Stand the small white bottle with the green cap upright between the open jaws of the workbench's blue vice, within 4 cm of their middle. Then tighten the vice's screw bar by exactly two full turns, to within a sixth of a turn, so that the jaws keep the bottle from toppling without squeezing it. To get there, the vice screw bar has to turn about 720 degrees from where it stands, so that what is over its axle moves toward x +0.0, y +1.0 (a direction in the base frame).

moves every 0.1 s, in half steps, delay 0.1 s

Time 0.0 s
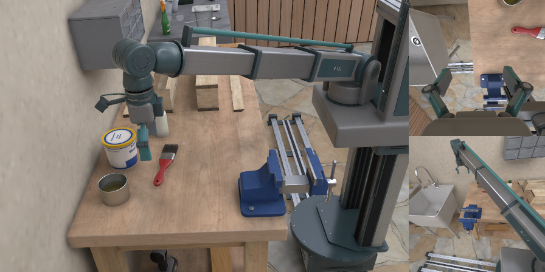C534 R459628428500600500500500600096e477579443

hold
B500497501
B500489502
B500477504
B500465507
B500455509
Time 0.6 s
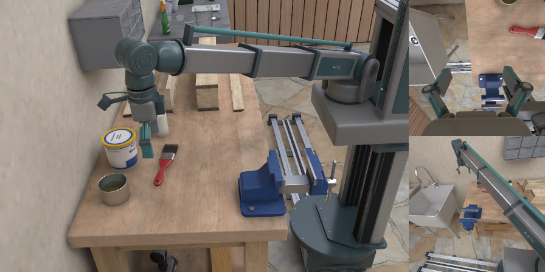C534 R461628434500600500499500600096e479579449

B499446511
B499439512
B498434514
B497431514
B497429514
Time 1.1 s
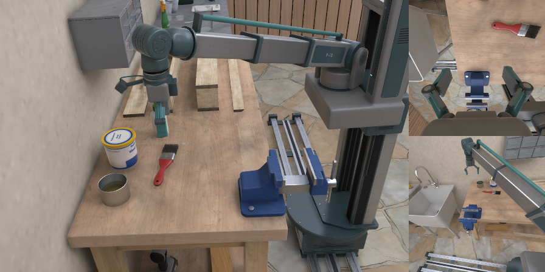C534 R467628458500600500495500600096e485579474

B497430514
B495433514
B495438513
B495444511
B495453509
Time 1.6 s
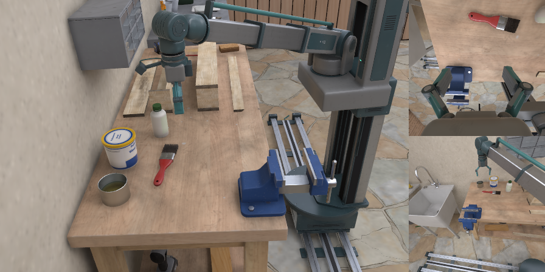C534 R474628483500600500490500599096e491579500

B496463508
B498474506
B499485503
hold
hold
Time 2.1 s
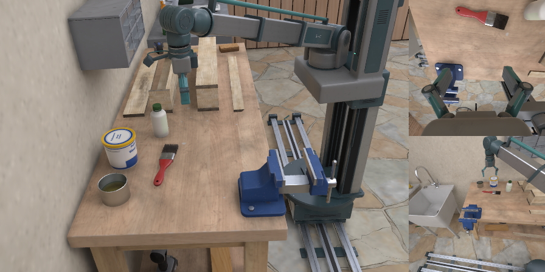C534 R477628493500600500488500599096e493579510

hold
hold
hold
hold
hold
R487504521499502503476
